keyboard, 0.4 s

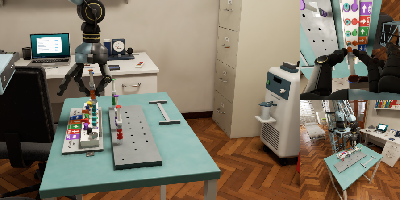R -211 338 1047, -5 100 -1, -100 -5 -7, 12, tips 0 -19 176, 30 108 169, 0 16 178, -30 108 169. Camera 466, 0 34 94, 100 1 0

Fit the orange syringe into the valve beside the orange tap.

> f9 w1 e1 j1 x12 thumb 0 2 -1 index 0 -9 4 middle 0 -3 -2 ring 0 -9 5
